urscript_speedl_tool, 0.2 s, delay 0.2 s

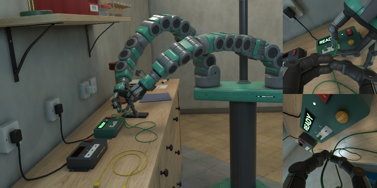R -125 383 1383, -8 68 -73, 79 49 37, 43, tips 0 -9 145, 12 96 134, -12 6 145. L -77 336 1360, -75 66 -6, 32 43 84, 0, tips 0 8 130, 12 -3 130, -12 -3 132. Camera 1279, -2 22 98, 100 8 0

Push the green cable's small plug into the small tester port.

speedl(in_tool([0.044, -0.033, 0.045, -0.09, 0.29, 0.06]), a=5) # right
rq_move(202) # right
set_thumb([0.000, 0.023, -0.015]) # right
set_index([0.000, 0.000, 0.000]) # right
set_middle([0.000, -0.017, -0.006]) # right
speedl(in_tool([-0.003, -0.007, 0.060, 0.04, 0.05, -0.01]), a=5) # left
rq_move(255) # left
set_thumb([0.000, 0.000, 0.000]) # left
set_index([0.000, 0.000, 0.000]) # left
set_middle([0.000, 0.000, 0.000]) # left
